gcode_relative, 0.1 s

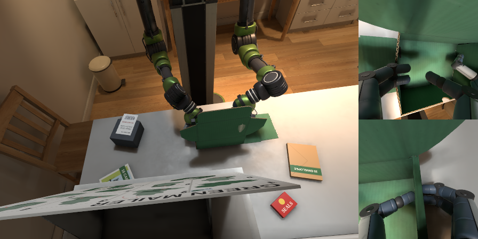R 566 -48 21, 63 0 -78, 2 -100 2, 9, tips 0 -13 127, 12 13 128, -12 13 129. L 525 124 68, 21 -30 -93, -2 -95 30, 26, tips 0 22 129, 12 -22 131, -12 -21 130. Base. Camera 965 -42 806, -55 -9 -83, 3 99 -12

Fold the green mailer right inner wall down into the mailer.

T1 G91 G1 X-0.3 Y0.1 Z-1.9 A0.0 B0.0 C0.0 S0.4
T2 G91 G1 X0.0 Y0.0 Z0.0 A0.0 B0.0 C0.0 S28.5
